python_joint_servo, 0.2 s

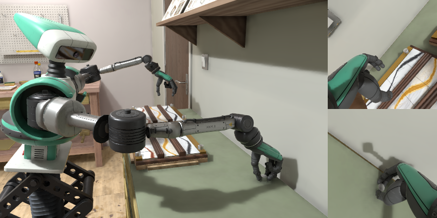R joints 94 44 -86 55 78 -51 14, 721 -359 33, 0 0 -100, 100 -1 0, 15, tips 15 32 124, 24 61 125, 6 62 124, -10 40 64, -21 39 58. L joints 112 75 -89 90 95 -66 -4, 571 396 170, 0 0 -100, -95 32 0, 65, tips 15 -7 124, 24 -87 125, 6 -87 125, -10 -40 66, -21 -40 59. Torso joints 203. Base. Camera 247 -1042 463, 20 95 -25, 98 -21 -2
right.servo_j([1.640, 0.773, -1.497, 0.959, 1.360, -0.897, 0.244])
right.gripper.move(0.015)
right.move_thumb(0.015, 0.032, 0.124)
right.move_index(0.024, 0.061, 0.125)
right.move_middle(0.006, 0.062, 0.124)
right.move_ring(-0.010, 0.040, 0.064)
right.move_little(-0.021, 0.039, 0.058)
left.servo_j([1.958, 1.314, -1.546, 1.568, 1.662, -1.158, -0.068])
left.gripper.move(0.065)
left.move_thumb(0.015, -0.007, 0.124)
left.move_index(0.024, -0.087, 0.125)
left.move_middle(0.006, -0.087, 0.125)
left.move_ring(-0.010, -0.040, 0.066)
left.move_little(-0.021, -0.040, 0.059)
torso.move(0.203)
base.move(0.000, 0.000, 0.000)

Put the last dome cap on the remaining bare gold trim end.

right.servo_j([1.672, 0.783, -1.484, 0.983, 1.355, -0.942, 0.252])
right.gripper.move(0.000)
right.move_thumb(0.016, 0.037, 0.123)
right.move_index(0.024, 0.058, 0.125)
right.move_middle(0.006, 0.059, 0.124)
right.move_ring(-0.010, 0.040, 0.061)
right.move_little(-0.020, 0.039, 0.055)
left.servo_j([1.958, 1.315, -1.545, 1.569, 1.662, -1.158, -0.068])
left.gripper.move(0.066)
left.move_index(0.024, -0.086, 0.125)
left.move_middle(0.006, -0.086, 0.125)
